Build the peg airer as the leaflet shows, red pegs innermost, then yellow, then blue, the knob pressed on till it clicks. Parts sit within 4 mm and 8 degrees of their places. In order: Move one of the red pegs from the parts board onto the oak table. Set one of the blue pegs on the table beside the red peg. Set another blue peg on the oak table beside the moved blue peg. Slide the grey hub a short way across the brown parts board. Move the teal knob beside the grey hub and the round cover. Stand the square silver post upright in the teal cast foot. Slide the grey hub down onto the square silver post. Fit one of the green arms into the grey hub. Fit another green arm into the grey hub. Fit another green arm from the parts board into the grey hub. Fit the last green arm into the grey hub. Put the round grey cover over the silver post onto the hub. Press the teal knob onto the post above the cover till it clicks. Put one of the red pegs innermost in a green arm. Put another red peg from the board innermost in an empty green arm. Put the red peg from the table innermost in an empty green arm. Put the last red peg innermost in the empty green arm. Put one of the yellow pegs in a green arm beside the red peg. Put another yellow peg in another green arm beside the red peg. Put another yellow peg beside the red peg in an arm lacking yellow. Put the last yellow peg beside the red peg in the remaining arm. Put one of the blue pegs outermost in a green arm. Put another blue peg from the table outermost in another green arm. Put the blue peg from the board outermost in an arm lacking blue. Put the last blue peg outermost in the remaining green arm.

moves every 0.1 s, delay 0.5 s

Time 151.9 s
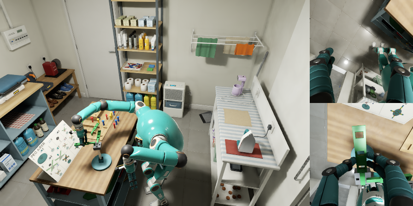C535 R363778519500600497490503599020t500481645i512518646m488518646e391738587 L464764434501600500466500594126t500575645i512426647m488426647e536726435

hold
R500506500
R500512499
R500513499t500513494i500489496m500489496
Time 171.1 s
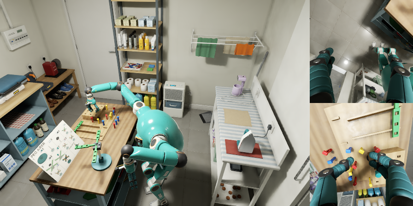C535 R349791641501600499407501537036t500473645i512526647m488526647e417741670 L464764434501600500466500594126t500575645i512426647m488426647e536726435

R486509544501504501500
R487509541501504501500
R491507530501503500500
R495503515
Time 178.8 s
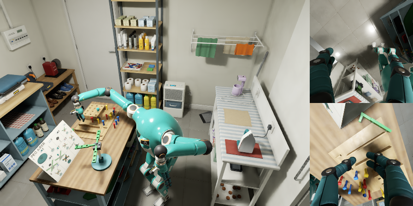C535 R328794610500600500429500571024t500478646i512520647m488520647e392742648 L510764433501600500437500577126t500575645i512426647m488426647e577726457

R494508525501533499500
R494508525502534500500
R495509525502534500500
R495509525501533500500
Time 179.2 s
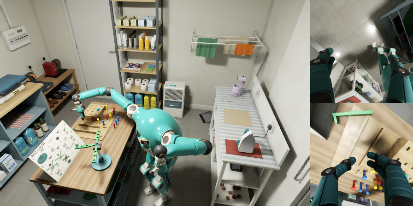C535 R326798621501600502472499596025t500478646i512521647m488521647e394742650 L510764433501600500437500577126t500575645i512426647m488426647e577726457

R495509525501533500500
R495508525502533499500
R494508526502533499500
R494509526501534500500
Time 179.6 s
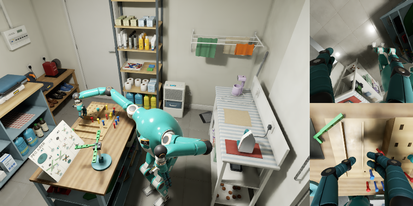C535 R324801632503600502522498597025t500478646i512521647m488521647e394743650 L510764433501600500437500577126t500575645i512426647m488426647e577726457

R495509525501533500500
R495508526502533500500
R495508525502533499500
R496506517501523500500e490506491
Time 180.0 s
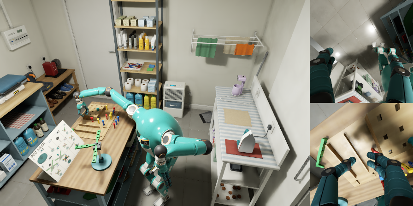C535 R322805643505600501566496575025t500478646i512521647m488521647e393745649 L510764433501600500437500577126t500575645i512426647m488426647e577726457

R498503507501510500500
hold
hold
hold
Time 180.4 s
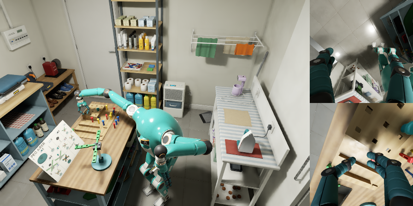C535 R320809655506600499594494533025t500478646i512521647m488521647e390748647 L510764433501600500437500577126t500575645i512426647m488426647e577726457

B505503506
B516511520
B529520536
B537525545
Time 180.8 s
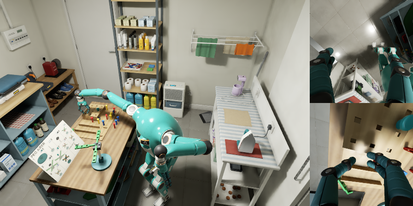C535 R319810659507600499599493512025t500478646i512521647m488521647e388749644 L510764433501600500437500577126t500575645i512426647m488426647e577726457

B537526545
R500500500500500500500 B529520536
B515510519
hold
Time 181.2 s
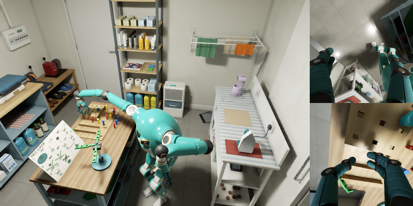C535 R316811653507600499599494515025t500478646i512521647m488521647e385749639 L512763432500600500435501576126t500575645i512426647m488426647e579725456

hold
hold
hold
R500499498
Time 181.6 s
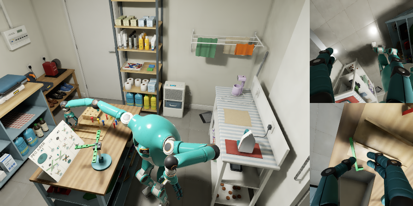C535 R301811608507600501596493527025t500478646i512521647m488521647e372749606 L524765414501600501426500567126t500575645i512426647m488426647e587726449

hold
hold
hold
hold
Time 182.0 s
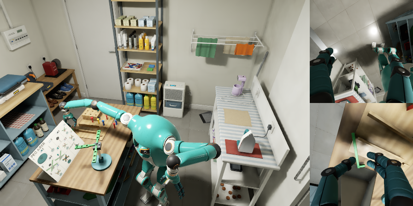C535 R301811608507600500596493528025t500478646i512521647m488521647e372749604 L525764415500600500425500566126t500575645i512426647m488426647e588725449

R498512496500499502500
R495525493499497503500
R495531492499496503500
R495531492499497503500
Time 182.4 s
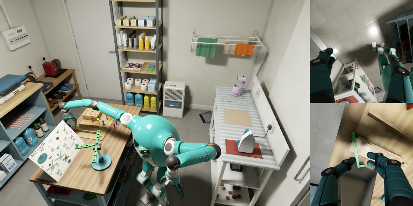C535 R301810608507600500596493528025t500478646i512521647m488521647e372749604 L525764415501600500425500566126t500575645i512426647m488426647e588726449

R497529495
R498528498500499502500
R499523499
R500518499
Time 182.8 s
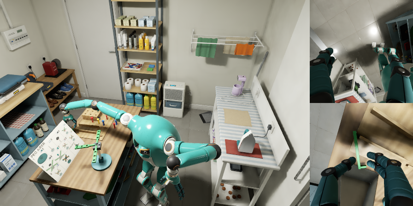C535 R300815606505600500595496530026t500478646i512521647m488521647e372750604 L525764415501600500425500566126t500575645i512426647m488426647e588726449

R500510500
hold
hold
hold
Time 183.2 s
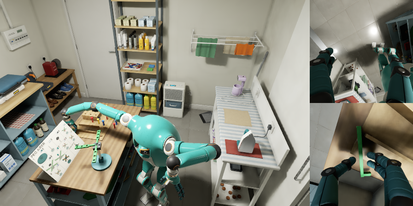C535 R298828604501600499594499533026t500478646i512521647m488521647e370754603 L525764415501600500425500566126t500575645i512426647m488426647e588726449

hold
Rt500505500i500495500m500495500
hold
Rt500505500i500495500m500495500
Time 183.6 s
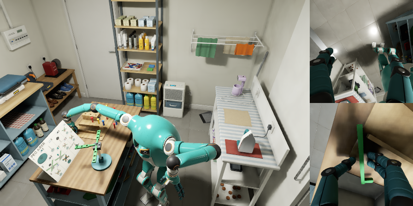C535 R298833604501600499594499533026t500478646i512521647m488521647e370756603 L525764415501600500425500566126t500575645i512426647m488426647e588726449

Rt500505500i500495500m500495500
Rt500505500i500495500m500495500
Rt500505500i500495500m500495500
Rt500505500i500494500m500495500
Rt500501500i500494500m500494500
Rt500503499i500497499m500497499
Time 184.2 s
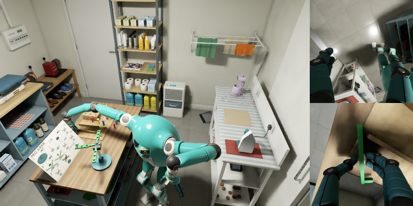C535 R298833604501600499594499533017t500483646i512517647m488517647e370756603 L525764415501600500425500566126t500575645i512426647m488426647e588726449

Rt500509496i500495497m500494497
Rt500514493i500492495m500492495
Rt500514493i500491496m500491496
Rt500514494i500490496m500490496
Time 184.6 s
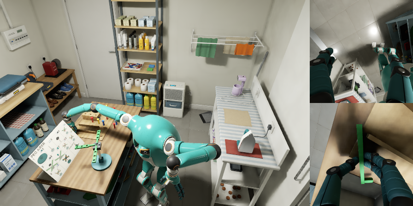C535 R298833604501600499594499533007t500487646i512511648m488512647e370756603 L525764415501600500425500566126t500575645i512426647m488426647e588726449

hold
R500498500
R500496500
R501492501
R503488503
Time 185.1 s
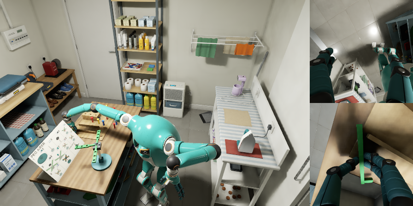C535 R298833604501600499594499533005t500489645i512511646m488511646e370756603 L525764415501600500425500566126t500575645i512426647m488426647e588726449

R506482506
R510474510
R509477510
R505488506
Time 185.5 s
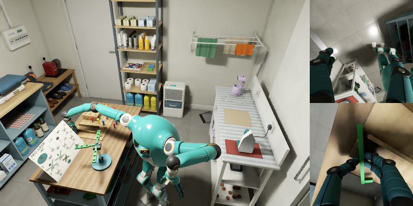C535 R298832604501600499594499533005t500489645i512511647m488511647e370755603 L525764415501600500425500566126t500575645i512426647m488426647e588726449

hold
R500500499
hold
hold
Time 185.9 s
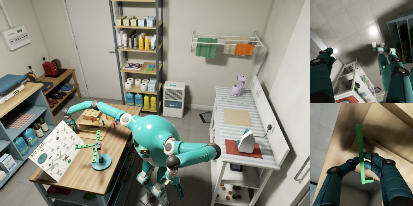C535 R301825606501600499594499533005t500489645i512511647m488511647e373750608 L525764415501600500425500566126t500575645i512426647m488426647e588726449

hold
R500478500 L489499497t500492500i500509500m500509500e492500491
R499457500 L477499494t500488500i500512500m500512500e484505477
R499452500 L476500492t500489500i500511500m500511500e483503478
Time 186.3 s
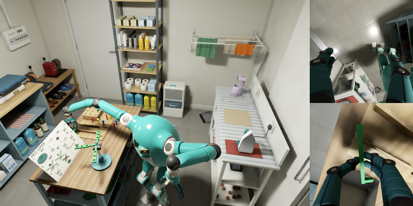C535 R302822607501600499594499533005t500489645i512511647m488511647e375748609 L525764415501600500425500566126t500575645i512426647m488426647e588726449

R500459499 L480499493t500491499i500511499m500511499e484490493
R501461499499499500500 L480498494t500493500i500511500m500511500
R506458495497494500500 L476498494t500494500i500511500m500511500
R513455489495488501500 L472498493t500494500i500512500m500512500
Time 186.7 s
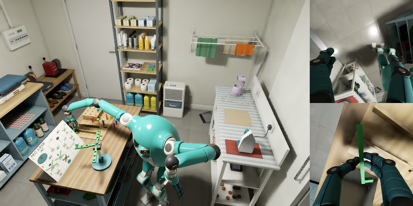C535 R302816607501600499594500533005t500489645i512511647m488511647e375748610 L522764414501600500425500567123t500571646i512431647m488431647e586725447

R522464480493480502500 L472498492t500493500i500512500m500512500e472480501
R529476474490472503500 L472498491t500493500i500512500m500512500e472485498
R533484471488469503500e524496527 L472499492t500492500i500512500m500512500e473491495
R533488470487468503500 L472498492t500491500i500512500m500512500e475496492
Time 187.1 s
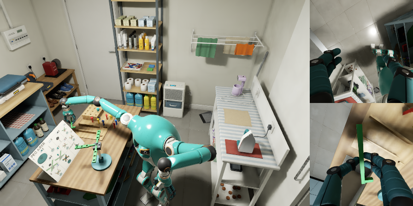C535 R302797607500600498594500535005t500489645i512511647m488511647e376744610 L512763411501600500425501567097t500559646i512445647m488445647e578722443

R533490469487467503500 L471498492t500491500i500512500m500512500e475500489
R533490469487468503500 L472498491500499501500t500491500i500505500m500505500e475501489
R533490469487468503500 L472499491t500491500i500505500m500505500e475503490
R533490469487468503500 L474499493t500488500i500503500m500503500e476504491
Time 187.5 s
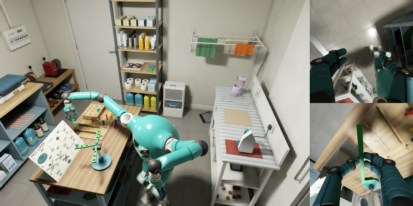C535 R313783598499599487577510563005t500489645i512511647m488511647e384740618 L500763408501600501425501567076t500551646i512459647m488459647e566712444

R532489469487468503500 L484499496t500495500i500501500m500501500e486503494
R532489469487468503500 Lt500494499i500507499m500507499
R533489469487467503500 Lt500497500i500501500m500501500
R533490469487468503500 Lt500494499i500504499m500504499
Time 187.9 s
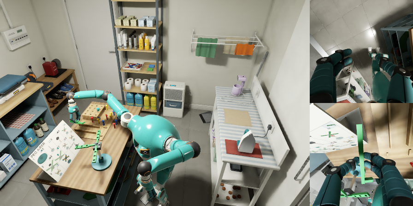C535 R327778584503595470539527588005t500489645i512511647m488511647e392740627 L487762405501600501425500566054t500541646i512470647m488470647e554711440

R531489469487469503500 Lt500488497i500507498m500507498
R528490472489472503500 Lt500498500i500498500m500498500
R518494483493482501500
R506498494497493500500
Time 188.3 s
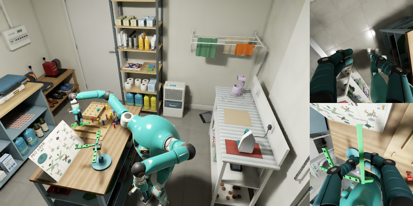C535 R341773571515589458494544590005t500489645i512511647m488511647e395741630 L481762403501600501425500566042t500533645i512474646m488474646e547712437

hold
L499500500
hold
hold
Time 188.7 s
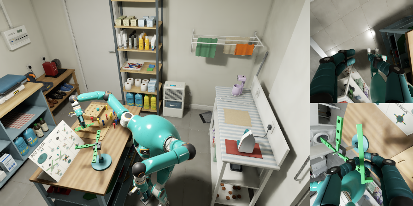C535 R354769558530583453455555570005t500489645i512511647m488511647e393742629 L481762403501600501425500566031t500525644i512476646m488476646e547712437

hold
R500500498 B500500498
R500500496t500512495m500488495 B500500497
R499500495500499500500 B500500495
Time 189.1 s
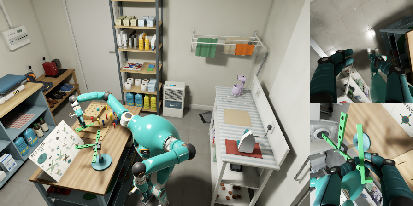C535 R354769558532582453454557568005t500489645i512511647m488511647e393742628 L481762403501600501425500566038t500528645i512473646m488473646e547712437

R499500493500498500500 B500500494
R499500492500498500500 B499500492
R499500490500498500500 B499500490
R499500489500498500500 B500500489
R499500487500498500500 B500500488
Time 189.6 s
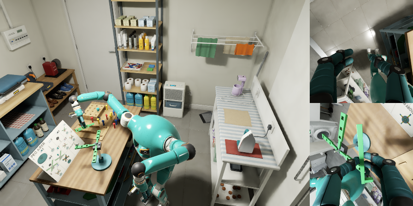C535 R354769557531582453454557569005t500489645i512511647m488511647e393742628 L481762403501600501425500567038t500528645i512473646m488473646e546712437

R498500485500497500500 B500500486
R498500484500497500500 B499500484
R499500483500497500500 B499500483
R499500482500497500500 B500500482
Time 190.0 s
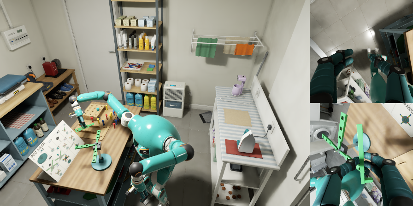C535 R354769558532582453454557568005t500489645i512511647m488511647e392741629 L478762404501600501427500568038t500528645i512473646m488473646e544712436

R498500480500496500500 B500500481
R497500479500496500500 B499500480
R498500478500496500500 B499500480
R499500478500496500500 B499500479
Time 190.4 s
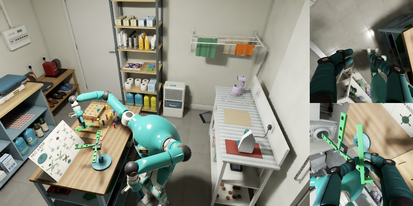C535 R354769557532583453454556568005t500489645i512511647m488511647e392741629 L472762405501600501430500571038t500528645i512473646m488473646e540712435

R498500477500495500500 B500500478
R497500476499495500500 B500500477
R497500475499495500500 B499501476
R498500475500496500500 B499501475
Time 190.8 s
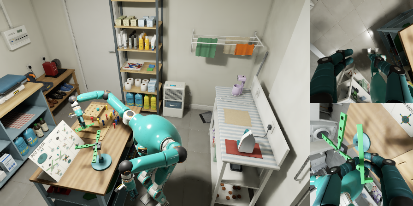C535 R354769557532583453454556569005t500489645i512511647m488511647e392740630 L464762407501600501434500575038t500528645i512473646m488473646e534712433

R499500475500496501500 B499500475
R498500474500495501500e488495481 B499500476
R497501474500495500500e486496479 B499500476
R498499474500495500500e486498479 B500500475
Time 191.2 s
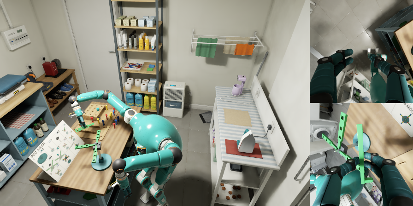C535 R354769557532582453454557568005t500489645i512511647m488511647e391740630 L455762410501600500439500579038t500528645i512473646m488473646e526712431

R498501475500495500500e487499480 B500500475
R497500475500495500500 L500500500 B499500476
R497500475500496500500 B499500476
R499500476500496500500 B499500476
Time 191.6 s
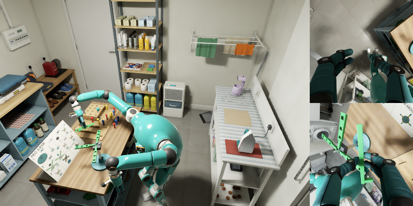C535 R354769557531583453454556568005t500489645i512511647m488511647e392739630 L446762413501600500445500584038t500528645i512473646m488473646e518712429

R498500477500496500500 B500500477
R498500477500495500500 B500500478
R498500477499495500500 B499500478
R498500479499496500500 B499500479
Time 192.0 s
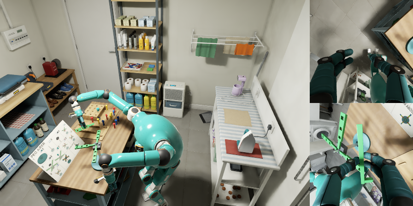C535 R354769557532583453454556568005t500489645i512511647m488511647e392738630 L437762418501600500452500587038t500528645i512473646m488473646e510712428

R499500480500497500500 B499500480
R498500481500497500500 B500500482
R498500482500496500500 B500501483
R498500483500496500500 B500501484
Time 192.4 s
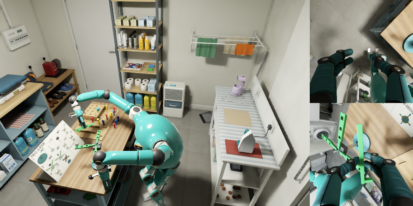C535 R354769557532583453454556569005t500489645i512511647m488511647e393738629 L428762423501600500458500591038t500528645i512473646m488473646e502712428

R499500484500497501500 B499500485
R499500486500498501500 B499500486
R499500488500498500500 B500500487
R499500489500498500500 B500500489
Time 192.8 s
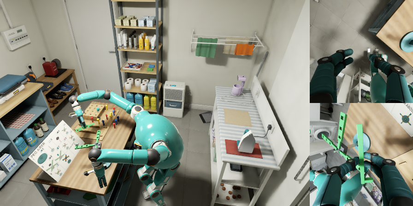C535 R354769558532582453454557569005t500489645i512511647m488511647e394738628 L421762428501600500463500593038t500528645i512473646m488473646e495712428

R498500490500498500500e497496490 B500500491
R499500492 B500500492
R500499494500499500500 B500500494
R500501496 B499500496
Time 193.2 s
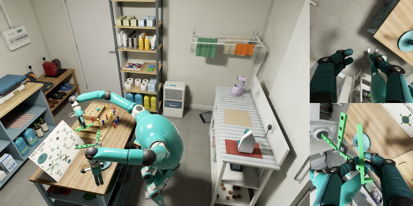C535 R354769557531583453454556569005t500489645i512511647m488511647e395738627 L416762431501600500468500595038t500528645i512473646m488473646e490712428

R499500497500499500500 B500500497
hold
hold
hold
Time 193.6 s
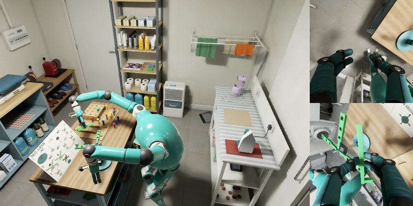C535 R354769557531583453454556569005t500489645i512511647m488511647e396737626 L413761434501600500470500596038t500528645i512473646m488473646e487712429

hold
hold
hold
L502499498
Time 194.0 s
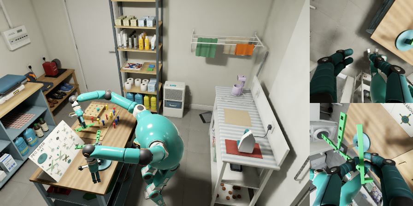C535 R354769558531583453454556569005t500489645i512511647m488511647e396737625 L412762435501600500471500596038t500528645i512473646m488473646e486712429

L504497495500499501500
L506496492500498503500
L509495489500497503500
L511495487501497504500
L512495486501497504500e519504491
L514496485501497505500e522506490
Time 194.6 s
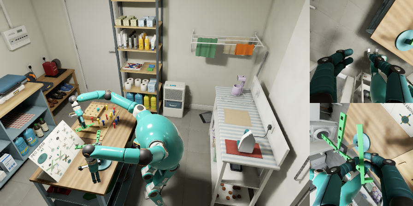C535 R354769558531583453454556569005t500489645i512511647m488511647e396737625 L412761434501600500471500596038t500528645i512473646m488473646e486712429

L515497485502496505500e523510488
L516499484503496506500e524514485
L515501485503497506500e524517484
L514504488503498506500e522521483
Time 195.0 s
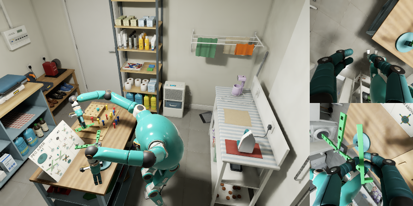C535 R354769558531583453454556569005t500489645i512511647m488511647e396737625 L416759430496600501468498595038t500528645i512473646m488473646e492713425

L512507490504498506500e520526483
L509510493505499507500e517531482
L506513496506500508500e514534482
L501514500507500508500e509536483
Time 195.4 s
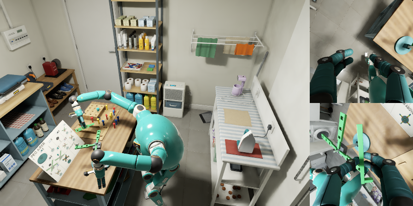C535 R354769558531583453454556569005t500489645i512511647m488511647e396738625 L422758423488599503463492593038t500528645i512473646m488473646e502718420

L494515505508501508500e501539484
L487516508509500508500e494541485
L479515510510499509500e488541487
L471513513512498509500e479541489
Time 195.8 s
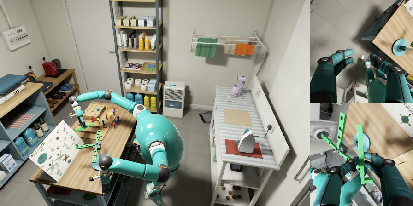C535 R354769558531583453454556569005t500489645i512511647m488511647e396738625 L426761419478597509462483591038t500528645i512473646m488473646e510729412

L464513516515497508500e472542491
L456510521517495508500e465540495
L450509526518494506500e459536499
L446503531517495505500e454527504
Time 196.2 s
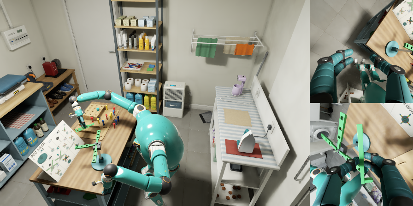C535 R354769558531583453454556569005t500489645i512511647m488511647e396738625 L424767421466592520465468588038t500528645i512473646m488473646e511746405

L444501539517496503500
L444501547516497501500
L446497554514498501500
L449493561511499500500e447505521
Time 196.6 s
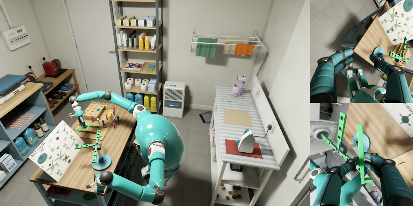C535 R354769558531583453454556569005t500489645i512511647m488511647e396738625 L409772428454581537466446577038t500528645i512473646m488473646e500763401

L455490565509500500500e450497524
L461488568507501500500e453493527
L467487570506502500500e456490529
L473488571504503499500e459487531
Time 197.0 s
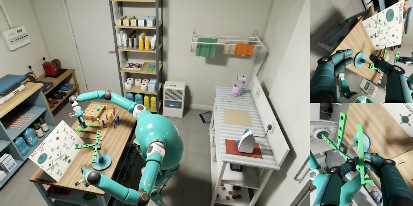C535 R354769558531583453454556569005t500489645i512511647m488511647e396737625 L386772445449568553465428559038t500528645i512473646m488473646e478773405

L479488568e464485531
L484487567501502500500e468483532
L489489562500502500500e473482531
L492490557499502501500e477482529
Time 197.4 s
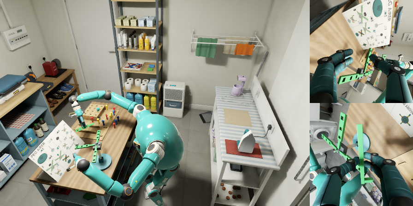C535 R354769558531583453454556569005t500489645i512511647m488511647e396737625 L366768473450560562464420549038t500528645i512473646m488473646e455773416

L495492551499502501500e481484527
L498494545499502501500e485485524
L500493539498501502500e489485521
L501496531498501501500e491489518
